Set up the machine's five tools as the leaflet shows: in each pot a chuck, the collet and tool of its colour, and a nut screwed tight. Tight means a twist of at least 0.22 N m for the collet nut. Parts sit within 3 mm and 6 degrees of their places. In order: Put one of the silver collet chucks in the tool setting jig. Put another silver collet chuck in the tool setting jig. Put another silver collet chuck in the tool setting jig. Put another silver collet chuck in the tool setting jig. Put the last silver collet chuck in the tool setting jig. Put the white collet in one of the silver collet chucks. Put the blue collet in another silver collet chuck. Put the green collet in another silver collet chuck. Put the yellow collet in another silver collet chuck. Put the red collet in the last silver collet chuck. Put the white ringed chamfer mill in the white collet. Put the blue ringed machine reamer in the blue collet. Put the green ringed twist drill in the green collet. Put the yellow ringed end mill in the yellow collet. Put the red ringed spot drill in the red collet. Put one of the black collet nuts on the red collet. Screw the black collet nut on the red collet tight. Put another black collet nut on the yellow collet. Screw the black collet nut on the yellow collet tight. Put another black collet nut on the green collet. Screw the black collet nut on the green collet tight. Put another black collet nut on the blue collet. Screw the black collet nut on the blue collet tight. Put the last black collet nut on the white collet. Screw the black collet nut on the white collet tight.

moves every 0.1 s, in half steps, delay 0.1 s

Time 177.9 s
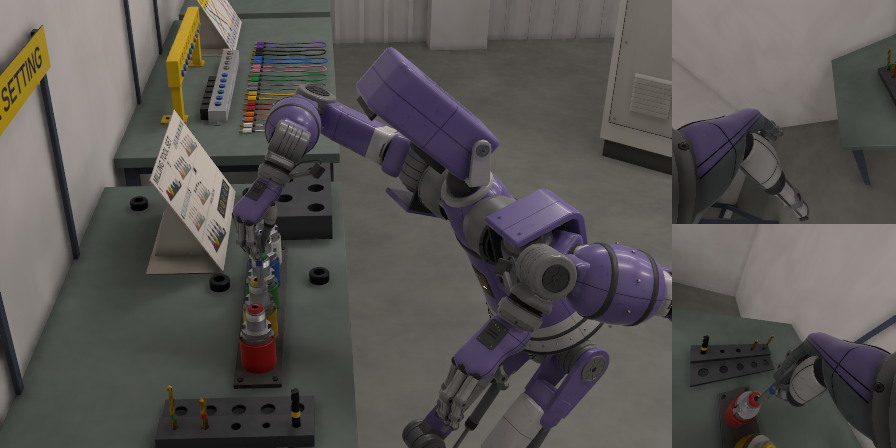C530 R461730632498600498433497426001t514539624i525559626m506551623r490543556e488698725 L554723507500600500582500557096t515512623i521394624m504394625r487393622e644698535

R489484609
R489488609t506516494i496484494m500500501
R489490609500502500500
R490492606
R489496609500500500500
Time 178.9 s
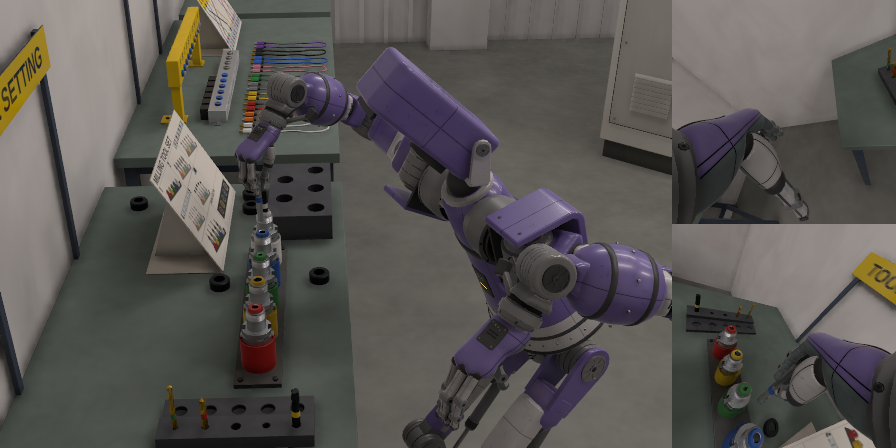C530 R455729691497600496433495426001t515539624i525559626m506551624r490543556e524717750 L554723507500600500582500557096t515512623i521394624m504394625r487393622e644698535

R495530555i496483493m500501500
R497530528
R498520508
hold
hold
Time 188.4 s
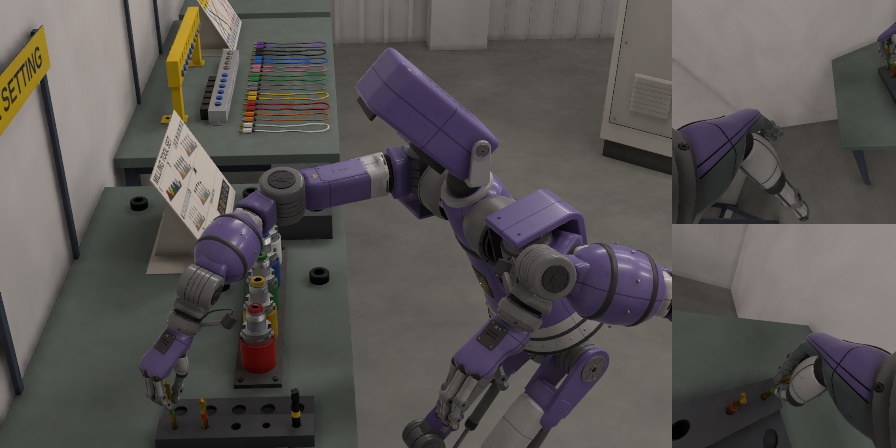C530 R423774569500600501433500426000t516540623i524556625m506551624r490541558e472713654 L554723507500600500582500557096t515512623i521394624m504394625r487393622e644698535

R508410528t500509497i498491497r500501499e492448543
R515406550497500499500t501511496m500499499r499501499e489446571
R521414570i498490496e491450589
R526428581498500501500e495458599
R529438589e504464602
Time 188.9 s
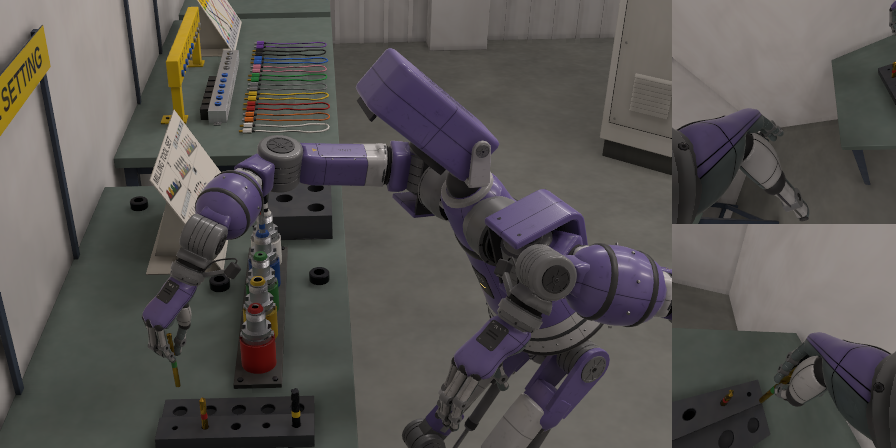C530 R427751581499600499432498426000t516540623i524556625m506551624r489543555e470699673 L554723507500600500582500557096t515512623i521394624m504394625r487393622e644698535

R529450593498500501500e511474605
R532452601e517482608
R532458601498500501500e525486605
R533464603e531494604
R534468604498498501500e539500605
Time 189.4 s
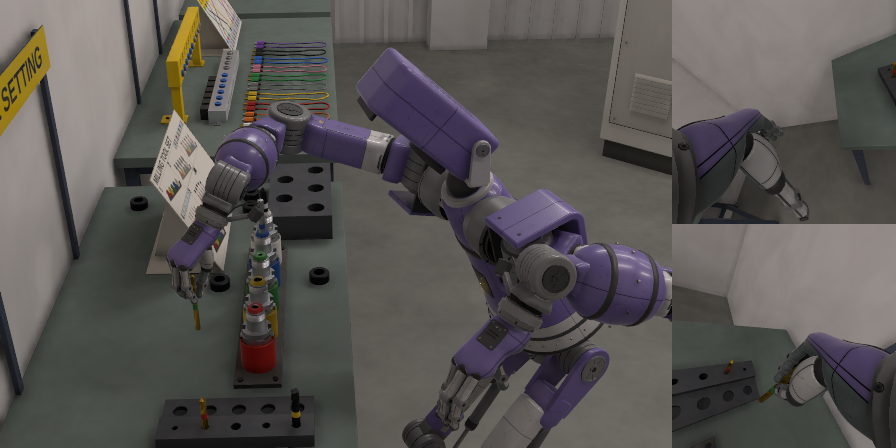C530 R435738606496600497432495427000t515540623i524556625m506551624r489543555e475695701 L554723507500600500582500557096t515512623i521394624m504394625r487393622e644698535

R534472604498498501500e546504601
R534476604
R533478607498500501500
R533484607m500500501
R534486609498500501500
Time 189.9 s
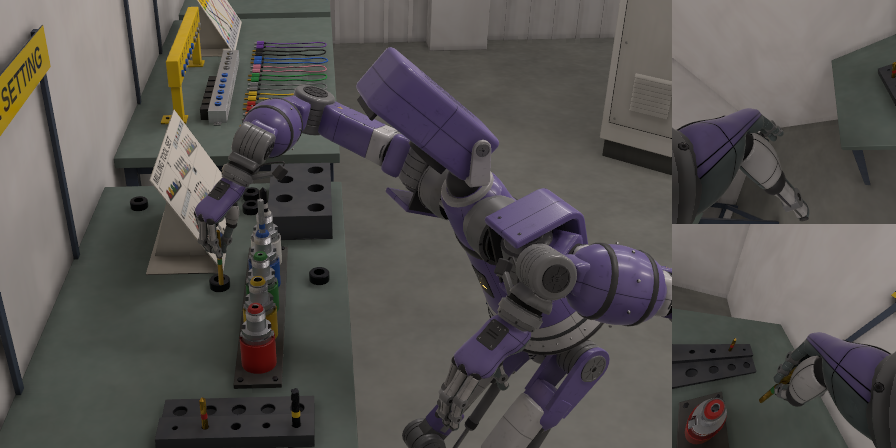C530 R444731634494600494433492426000t515540623i524556625m506551624r489543555e490699728 L554723507500600500582500557096t515512623i521394624m504394625r487393622e644698535

R533490607
R533494607499500498500
R533500607498500501500
R532512601
R529522589
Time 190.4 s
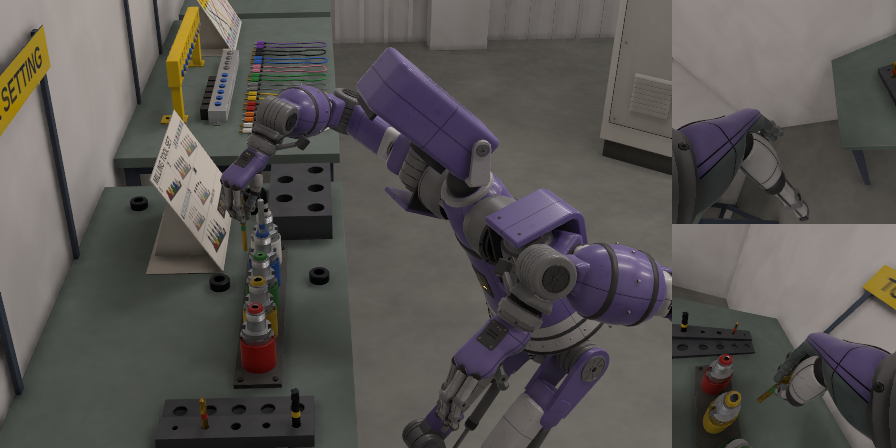C530 R452730663492599492433489427000t515540623i524556625m506551625r489543555e512711746 L554723507500600500582500557096t515512623i521394624m504394625r487393622e644698535

R518528557
R508530528
R503522508e515514505
hold
hold
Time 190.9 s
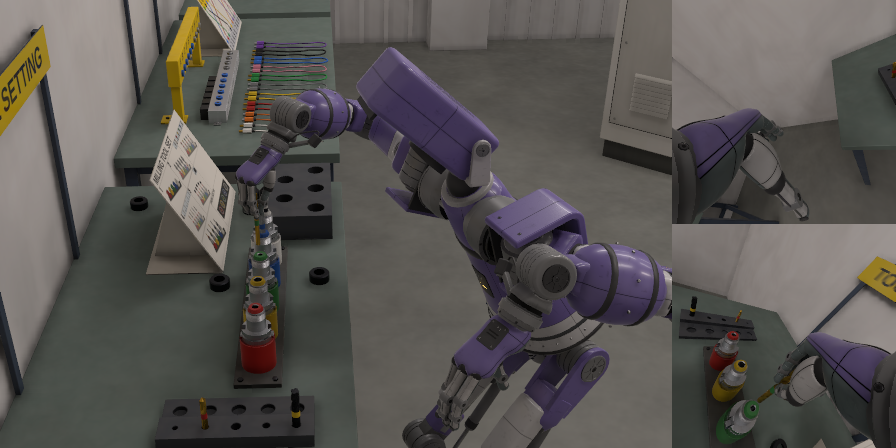C530 R456736673492599492433489427000t515540623i524556625m506551625r489543555e520716749 L554723507500600500582500557096t515512623i521394624m504394625r487393622e644698535

hold
hold
R501506502503500501500
R503514505506500501500
R502522503
R501524502i497489496
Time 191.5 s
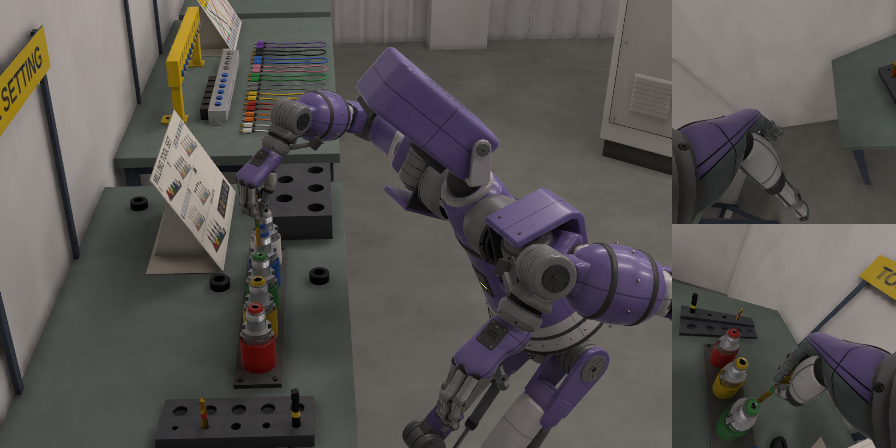C530 R456738674492600495433491426000t515540623i524556625m506551625r489543555e521716749 L554723507500600500582500557096t515512623i521394624m504394625r487393622e644698535

R501522502
R500518500
R500516500
R500512500
R500510500
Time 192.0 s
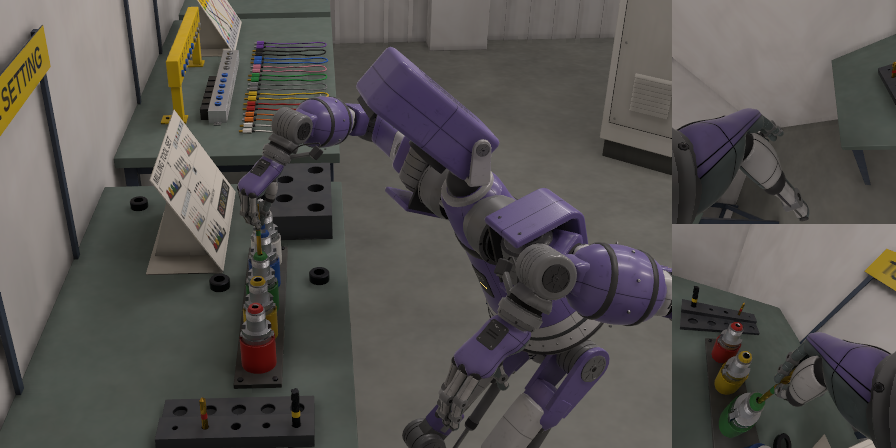C530 R456743674492600495433490427000t515540623i523556626m506551624r489543555e523716750 L554723507500600500582500557096t515512623i521394624m504394625r487393622e644698535

hold
hold
R501490502
R501472502
R499464498
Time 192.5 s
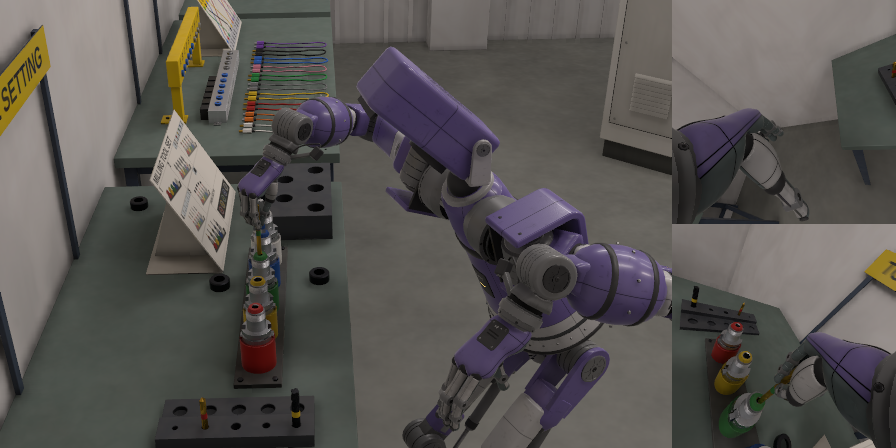C530 R456742674492600495433491427000t515540623i524556626m506551625r489543555e522716750 L554723507500600500582500557096t515512623i521394624m504394625r487393622e644698535

R499468498
R500482500
hold
hold
hold
hold
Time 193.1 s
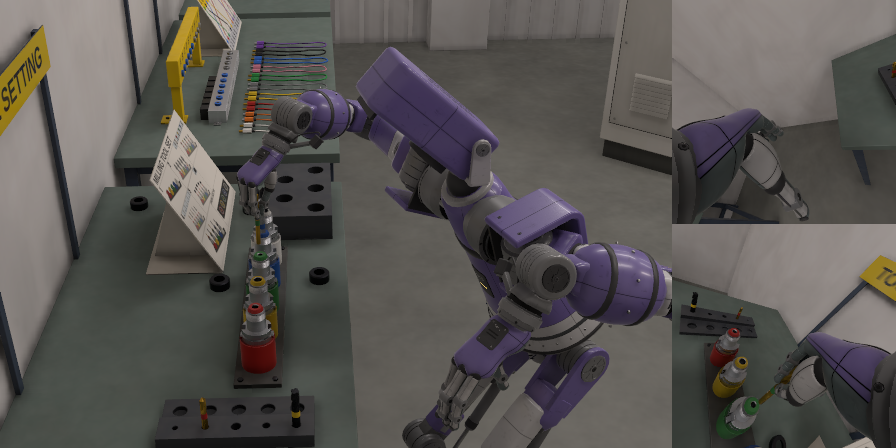C530 R456736674492600495433491427000t515540623i524556626m506551625r489543555e520715749 L554723507500600500582500557096t515512623i521394624m504394625r487393622e644698535

R500508500496500498500
R498516501492500495500
R498522501494500494500
R500524500
R500520500
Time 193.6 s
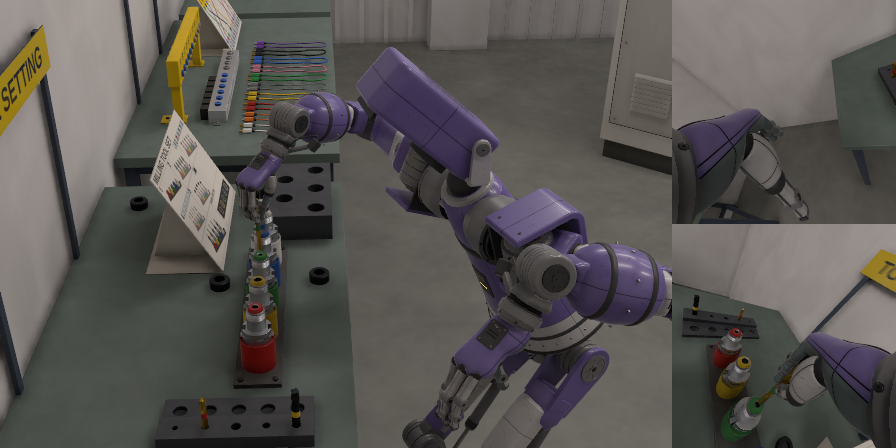C530 R456741674495599491433490427000t515540623i524556626m506551625r489543555e522716750 L554723507500600500582500557096t515512623i521394624m504394625r487393622e644698535

R500518500
R500516500e502508499
R500512500
R500508500
hold
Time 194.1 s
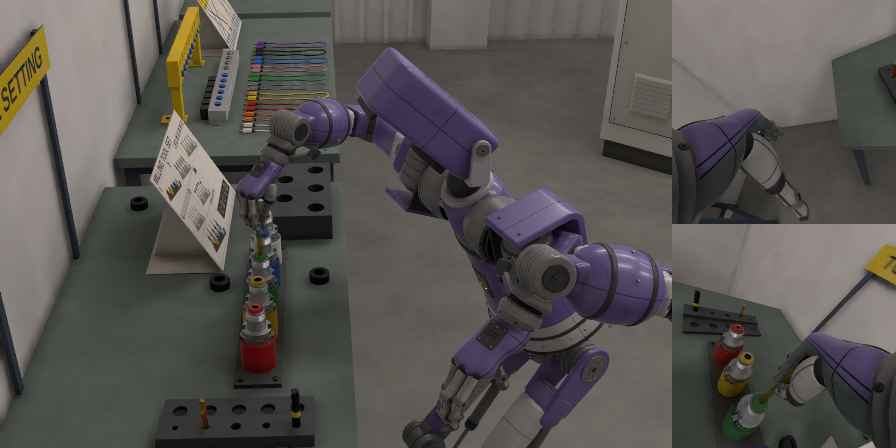C530 R456745674495599491433490427000t515540623i524556626m506551625r489543555e523717750 L554723507500600500582500557096t515512623i521394624m504394625r487393622e644698535

hold
hold
R500514500t501509497i498488495m500501500
R500530500
R500534500
R500528500t502511496i498492497m500495497
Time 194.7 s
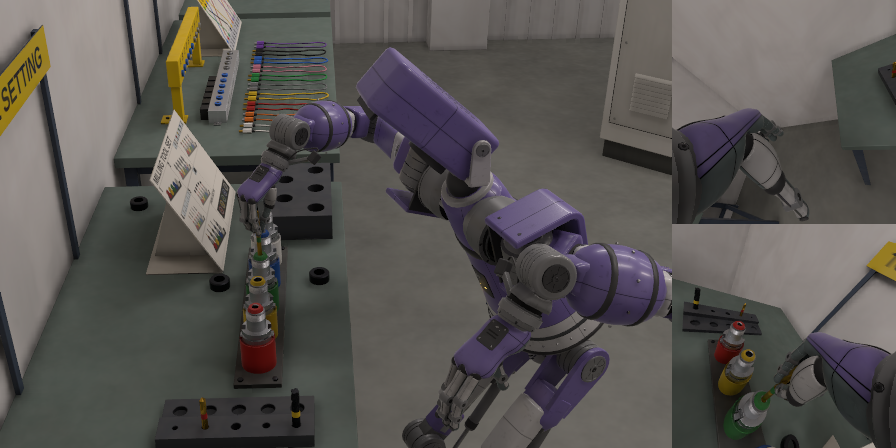C530 R456749674495599491433490427000t514540623i525555625m506552625r489543555e524717750 L554723507500600500582500557096t515512623i521394624m504394625r487393622e644698535

R501522502
R503518501
R500510500
hold
hold
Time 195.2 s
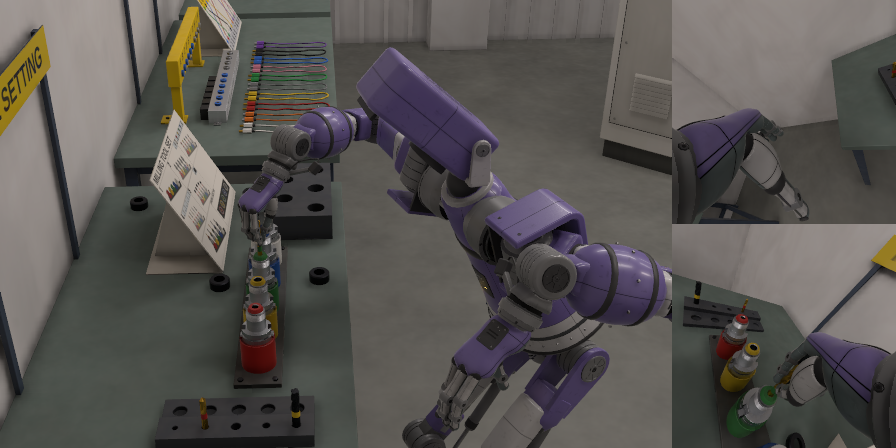C530 R456753674495599491433490427000t514541623i525555625m506549623r489543555e525717750 L554723507500600500582500557096t515512623i521394624m504394625r487393622e644698535

hold
R500502500t501506498i498496498m500501500r501499503
Rt501498500i499502499m500508501r501499505
Rt501492501i499506500m500512502r501496507
Rt500490501i499506500m500512502r500498507
Rt500492501m500510502r500499506
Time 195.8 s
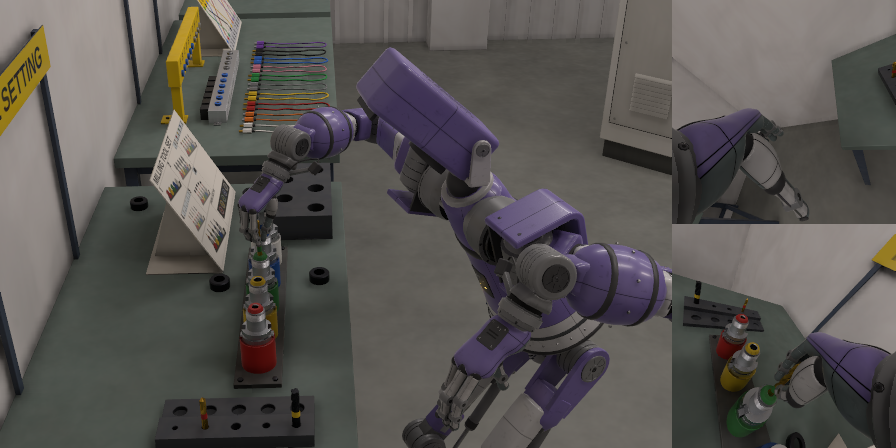C530 R456753674495599491433490427010t515535624i524560625m506560625r490539563e525717750 L554723507500600500582500557096t515512623i521394624m504394625r487393622e644698535

Rt500497501i500502500m500503501
hold
Ri500499500m500499500
R500498500m500499500
R500494500t500498500i500502500m500502500
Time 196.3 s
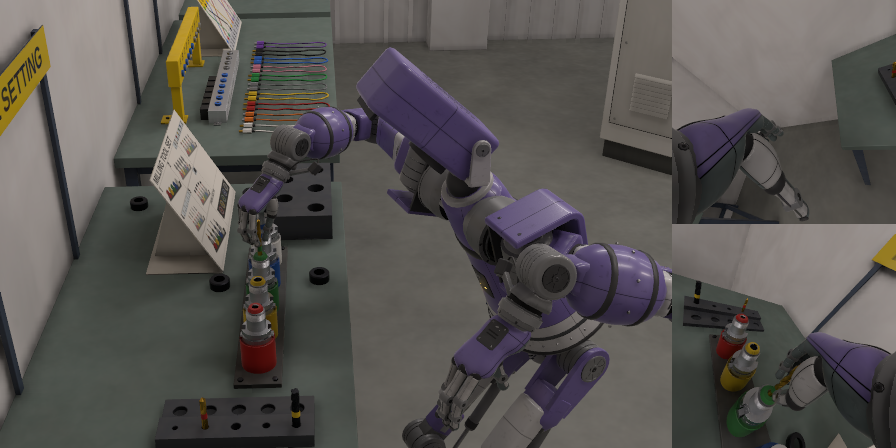C530 R456753674495599491433490427015t515532625i524562625m506563625r490540566e525717750 L554723507500600500582500557096t515512623i521394624m504394625r487393622e644698535

R500474500t500496500i500504500m500503500
R500452500t500498500i500502500m500502500
R500430500t500495500i500505500m500505500
R501420494
R507424467500498500500
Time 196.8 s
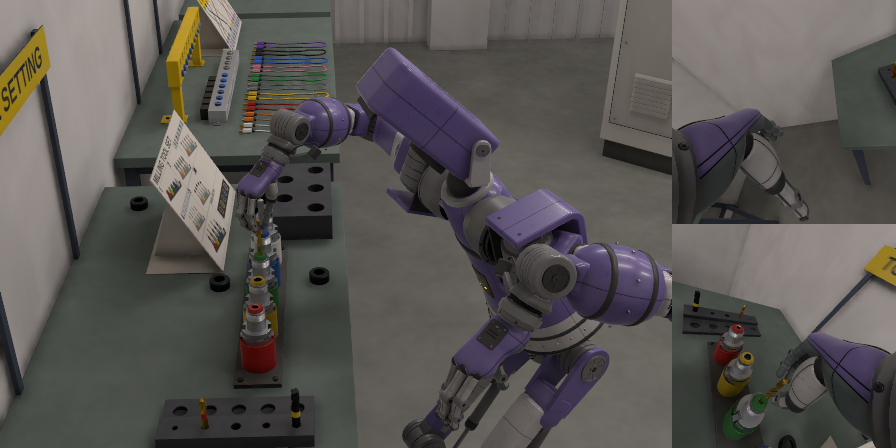C530 R456739674495599491433490427026t515526625i524567625m506568626r490540566e522715750 L554723507500600500582500557096t515512623i521394624m504394625r487393622e644698535

R514442436502496499500
R521464410502494499500
R522486398502494499500
R525498391502494499500
R527504390502492499500e425454443
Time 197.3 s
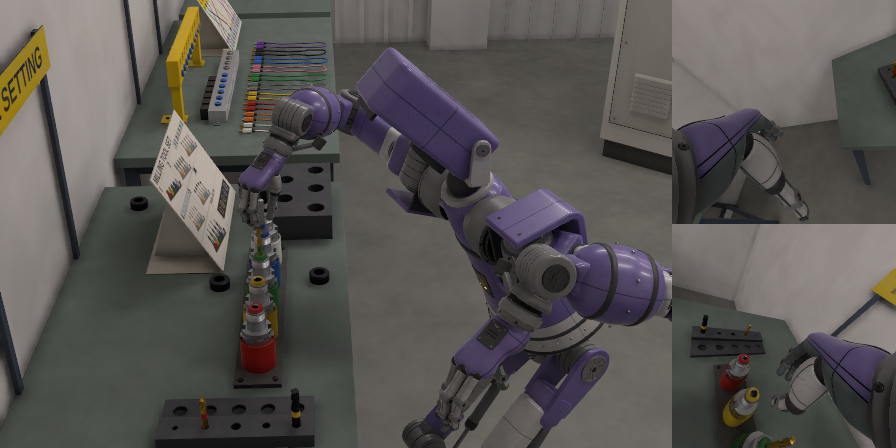C530 R462731650496600493436492424029t515525625i524569625m506569626r490540566e503706740 L554723507500600500582500557096t515512623i521394624m504394625r487393622e644698535

R526510393502492499500e429452438
R525512391502492499500e427454423
R524518394502492499500e431462416
R525520391502492499500e434466409
R524522397502492499500e443472404
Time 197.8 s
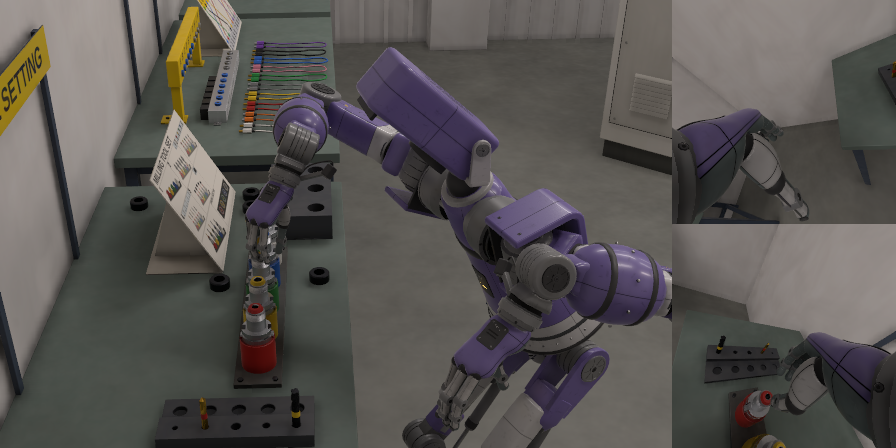C530 R469734621498600495442495419029t515525625i524569625m506569626r490540566e484695719 L554723507500600500582500557096t515512623i521394624m504394625r487393622e644698535

R524526394502490499500e448476398
R524532394502490499500
R525536396502492499500
R523542399502492499500
R522548405500492500500
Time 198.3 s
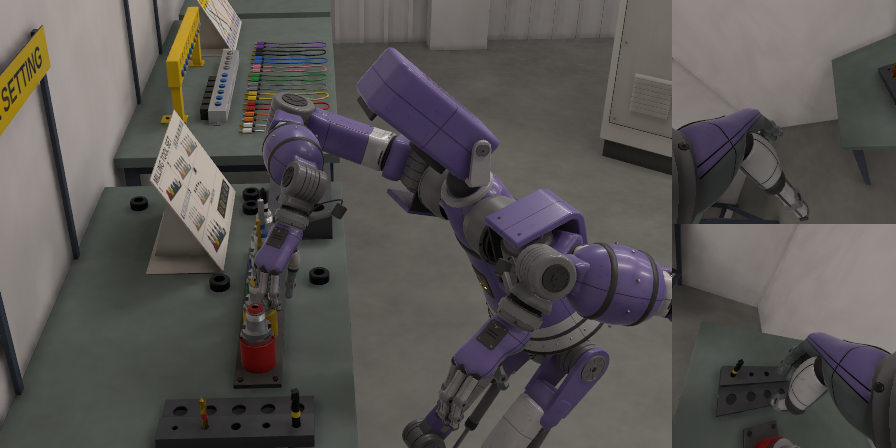C530 R476743593500600498449498414029t515525625i524569625m506569626r490540566e473692690 L554723507500600500582500557096t515512623i521394624m504394625r487393622e644698535

R521556408500492500500e485516400
R520564416502494499500
R515574431502494499500
R509578451
R503566475498498501500
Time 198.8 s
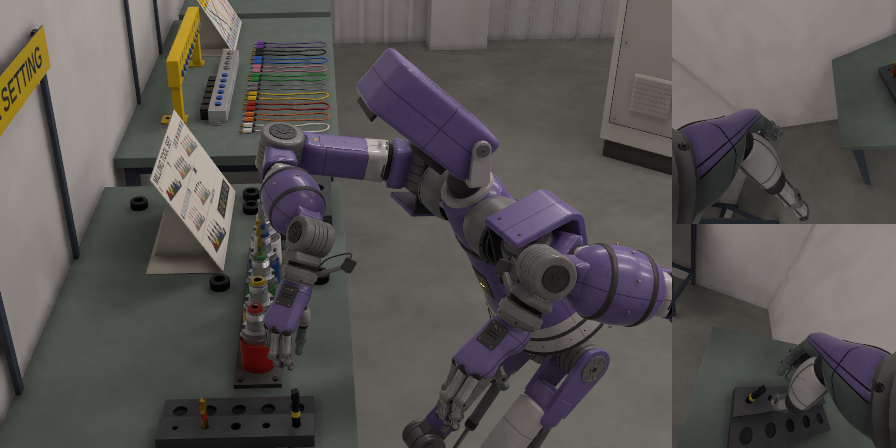C530 R481761573501600500454500411029t515525625i524569625m506569626r490540566e470700667 L554723507500600500582500557096t515512623i521394624m504394625r487393622e644698535

R501548490
R500522500
R499508503
hold
hold
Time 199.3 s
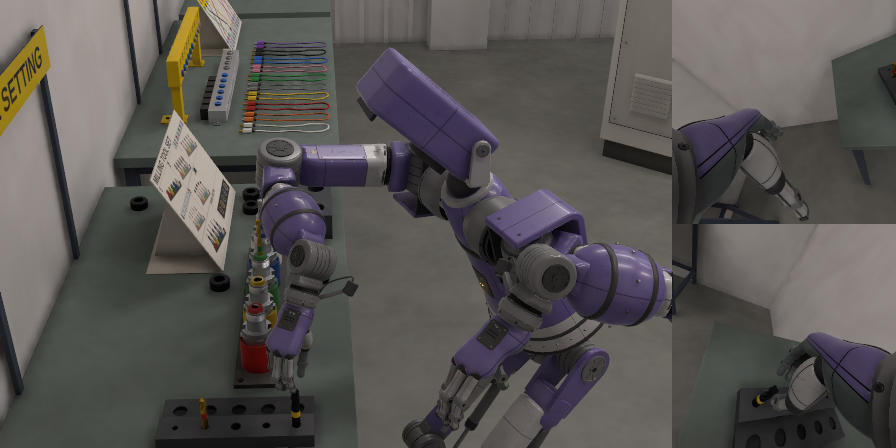C530 R481767572500600499454499411029t515525625i524569625m506569626r490540566e470705665 L554723507500600500582500557096t515512623i521394624m504394625r487393622e644698535

hold
R500520500503498501500t500504500i500498500m500497500e502504492
R499542498t500505499i500499500m500498499e501516490
R499554498t501512497i499496499m500495498r500501498e498528494
R500558500t500504500i500496500m500495500r500501500
R502550499t500502501
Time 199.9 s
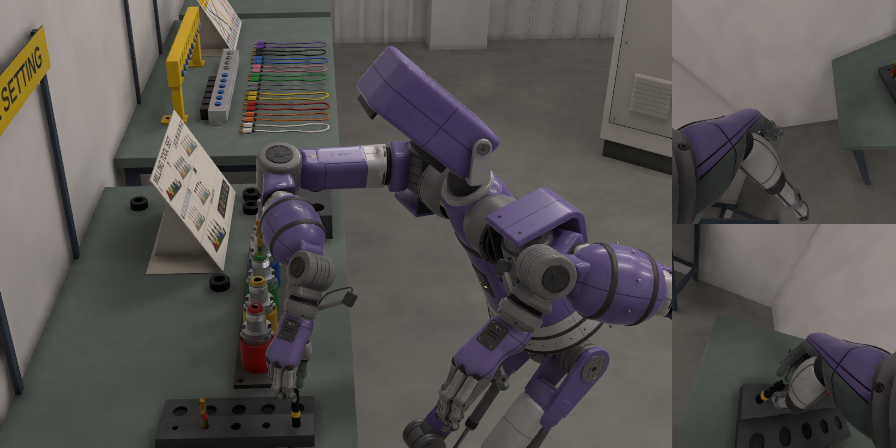C530 R481777572500600501455501411017t515533623i523566625m506565624r490540565e470710663 L554723507500600500582500557096t515512623i521394624m504394625r487393622e644698535

R500540500i500497501m500497501r500500501
R500524500t500503500i500496500m500495500
R500508500t500505500i500495500m500495500
R500500500i500494500m500495500
Rt500504498i500498499m500498499
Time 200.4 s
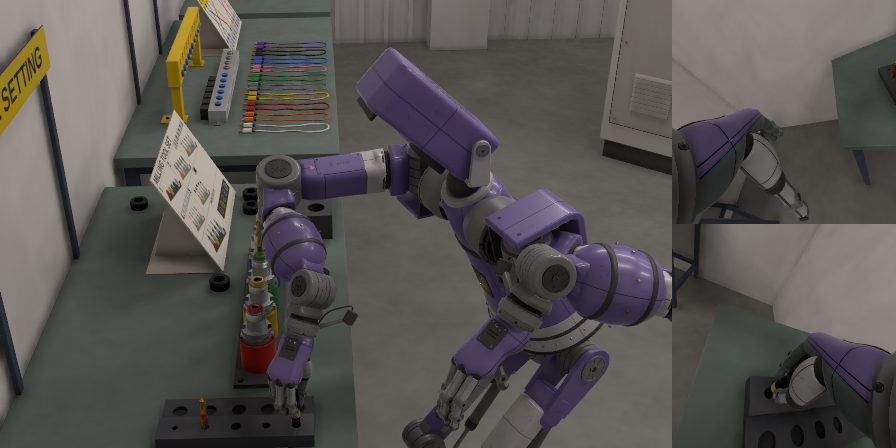C530 R481784572500600500455500411010t515534625i524560626m506559626r490541566e470714663 L554723507500600500582500557096t515512623i521394624m504394625r487393622e644698535

Rt501513495i499495498m500495497r500500498
Rt502521491i498492496m499492495r500500497
hold
Rt502519493i498490496m499491496r500500497
Ri498489496r500500497
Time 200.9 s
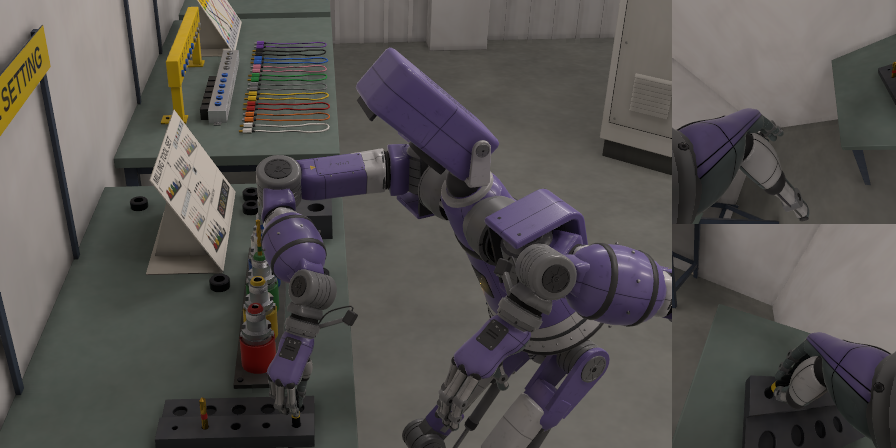C530 R481784572500600500455500411006t515538623i524561625m505557624r490541563e470714663 L554723507500600500582500557096t515512623i521394624m504394625r487393622e644698535

Ri498488496
Rm501493497r500500497
hold
R500494500t501514495i498490497m500495498r500501497
R500476500t500511496i498491497m500497498r500501497
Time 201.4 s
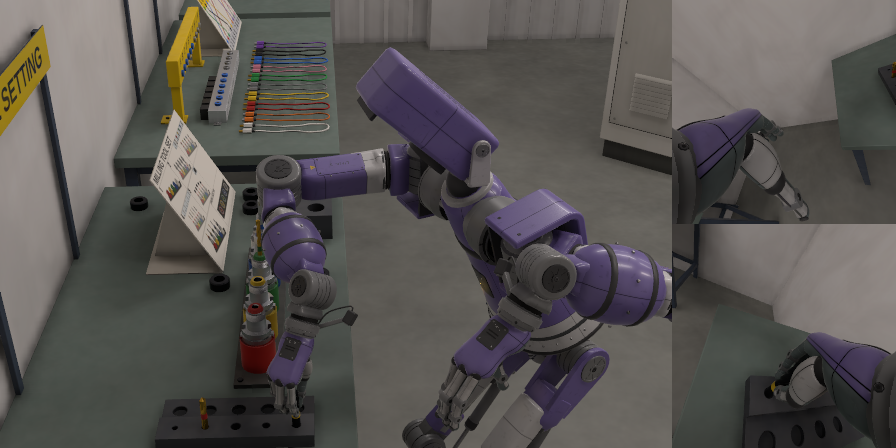C530 R481784572500600501455500411006t516538623i524561625m506556624r490541559e470714663 L554723507500600500582500557096t515512623i521394624m504394625r487393622e644698535

R500452500e499466506
R501432502r500501498e500454507
R499420506t500512496i498490497m500495499e501446513
R493406519t500515495i498489496m500494498e502438529
R489404538500500500500t500517494i497488496m500493497
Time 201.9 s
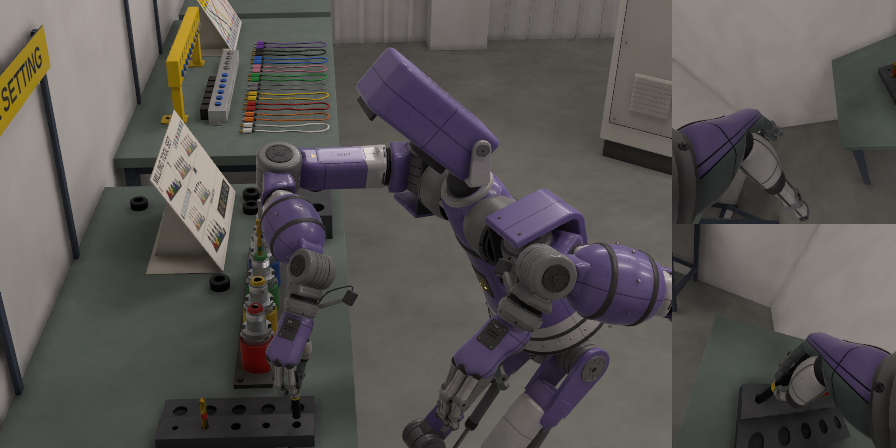C530 R481768573500600500455500411006t516537624i524560625m506557625r490543556e470701667 L554723507500600500582500557096t515512623i521394624m504394625r487393622e644698535

R484410556t501518493
R479420571500500500500t501519493i497487495m500492496
R475426580
R474438586500500500500e518476595
R470444593e526482602
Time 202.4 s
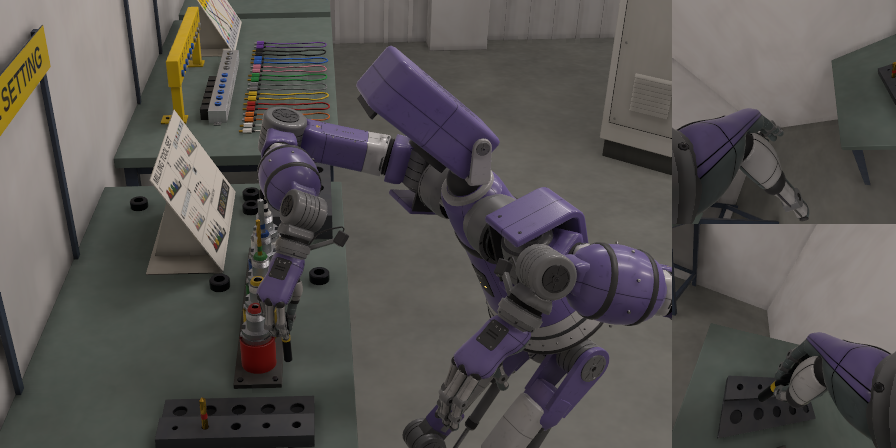C530 R476746590499600499455499411006t516538624i524560625m506557625r490543555e472692689 L554723507500600500582500557096t515512623i521394624m504394625r487393622e644698535

R469452596500500500500e531492604
R469456599498500501500
R470462600
R468470602
R468476602
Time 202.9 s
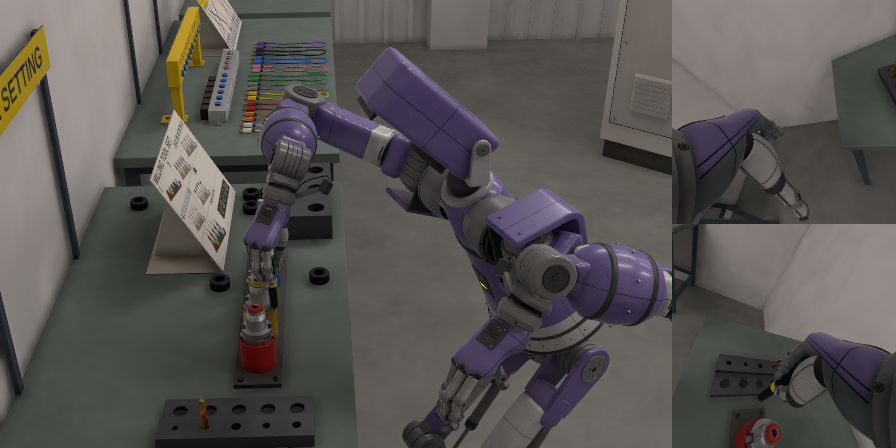C530 R467734616498600498455497411006t516537624i524560625m506557625r490543555e482694716 L554723507500600500582500557096t515512623i521394624m504394625r487393622e644698535

R467482604500500500500
R467488607
R469502599
R471514588
R482526557
